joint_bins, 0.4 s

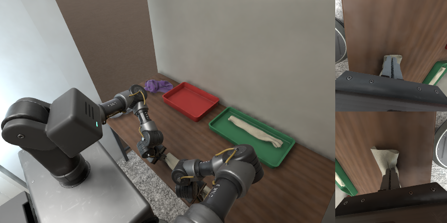R joints 80 -2 -131 117 -74 -50 125, 408 -92 846, 46 0 -89, -89 -1 -46, 2. L joints 75 20 -124 123 -73 -60 108, 410 187 847, 46 1 -89, 89 1 46, 3. Torso joints 826. Base. Camera 98 -310 1755, 44 58 -68, 73 -67 -9

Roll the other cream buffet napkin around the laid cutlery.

128 128 127 129 128 126 129 39 128 129 128 128 128 128 128 42 128 128 128 128
